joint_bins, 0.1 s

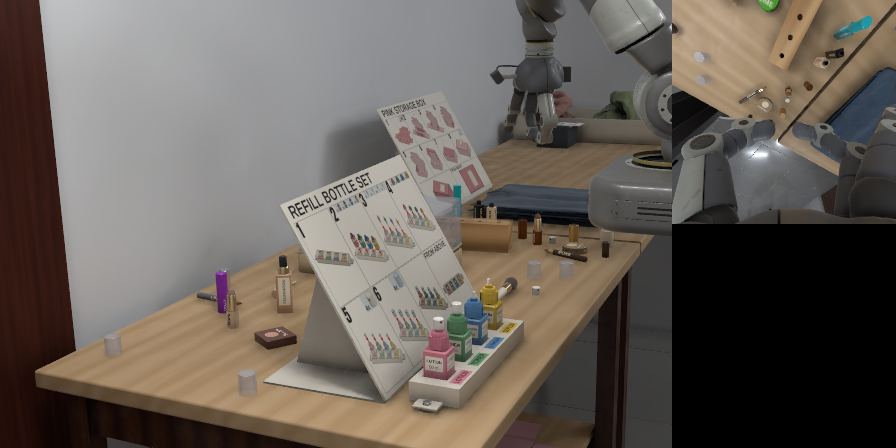R joints -16 31 -75 118 17 68 -38, 372 -317 227, 0 0 -100, 54 -84 1, 20, tips 0 -23 158, 30 125 157, 0 21 160, -30 125 157. Torso joints 749. Base. Camera -167 1629 543, 45 -86 -24, -89 -46 -3

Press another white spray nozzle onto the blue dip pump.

138 137 132 130 143 123 137 34 128 128 128 128 128 128 128 128 128 128 128 128 128 128 128 128
